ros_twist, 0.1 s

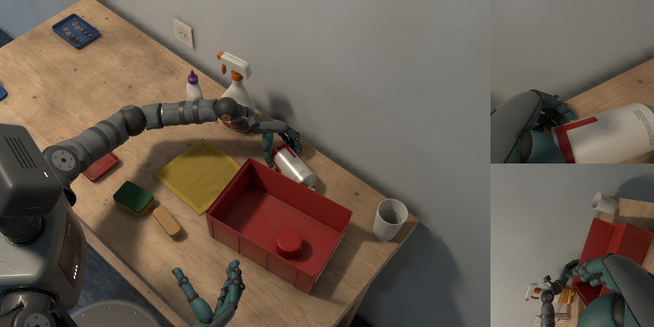R 409 -101 303, -21 97 14, 88 25 -40, 96, tips 15 -12 123, 21 106 124, 4 106 125, -13 107 122, -28 104 102. L 610 347 38, 30 -46 -84, -86 -50 -3, 77, tips 14 0 124, 21 -92 125, 3 -91 125, -13 -91 122, -27 -91 109. Camera 463 -509 1227, 3 58 -82, 100 -5 0

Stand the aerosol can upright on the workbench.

right_twist: {linear: {x: 0.000, y: 0.000, z: 0.000}, angular: {x: 0.00, y: 0.00, z: 0.00}}
right_gripper: {position: 0.096}
right_thumb: {thumb_x: 0.000, thumb_y: 0.000, thumb_z: 0.000}
right_index: {index_x: 0.000, index_y: 0.000, index_z: 0.000}
right_middle: {middle_x: 0.000, middle_y: 0.000, middle_z: 0.000}
right_ring: {ring_x: 0.000, ring_y: 0.000, ring_z: 0.000}
right_little: {little_x: 0.000, little_y: 0.000, little_z: 0.000}
left_twist: {linear: {x: 0.000, y: 0.000, z: 0.000}, angular: {x: 0.00, y: 0.00, z: 0.00}}
left_gripper: {position: 0.081}
left_thumb: {thumb_x: 0.006, thumb_y: -0.013, thumb_z: 0.001}
left_index: {index_x: 0.000, index_y: 0.000, index_z: 0.000}
left_middle: {middle_x: 0.000, middle_y: 0.000, middle_z: 0.000}
left_ring: {ring_x: 0.000, ring_y: 0.000, ring_z: 0.000}
left_little: {little_x: 0.000, little_y: 0.000, little_z: 0.000}
